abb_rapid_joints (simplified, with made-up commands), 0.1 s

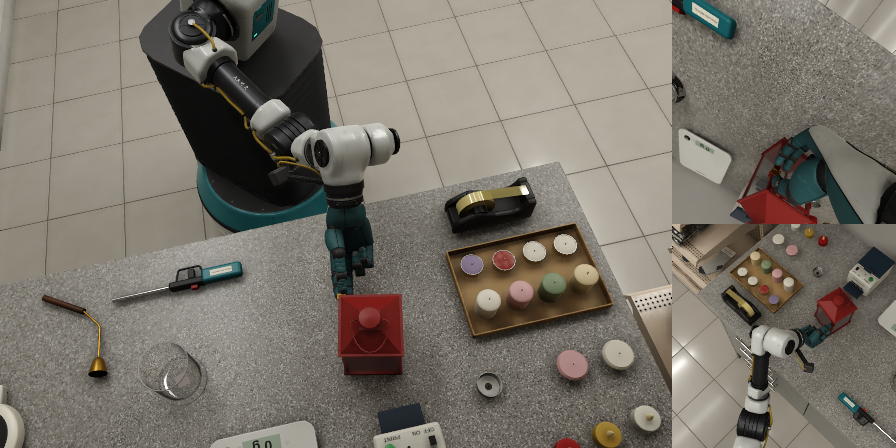R joints 92 14 62 -25 -99 -152, 702 -509 1000, 59 -80 -14, -10 10 -99, 13, tips 15 33 124, 23 61 126, 6 61 125, -10 40 66, -22 39 60. Torso joints 112. Camera 953 -772 1872, -33 36 -87, 83 55 -9
MoveAbsJ [91.7,14.2,62.2,-24.7,-98.9,-151.5], v10, fine, tool0;
g_MoveTo 12.6;
Set_thumb [15.3,33.1,124.3];
Set_index [23.4,60.7,125.6];
Set_middle [6.2,60.7,125.5];
Set_ring [-9.9,40.3,66.3];
Set_little [-21.6,39.0,60.1];
Set_torso [111.9];

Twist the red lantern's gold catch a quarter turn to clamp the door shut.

MoveAbsJ [92.6,14.7,60.0,-24.4,-97.5,-151.4], v100, fine, tool0;
g_MoveTo 12.4;
Set_thumb [15.4,33.2,124.3];
Set_index [23.4,60.6,125.6];
Set_middle [6.2,60.6,125.5];
Set_ring [-9.7,40.4,66.7];
Set_little [-21.2,39.1,60.4];
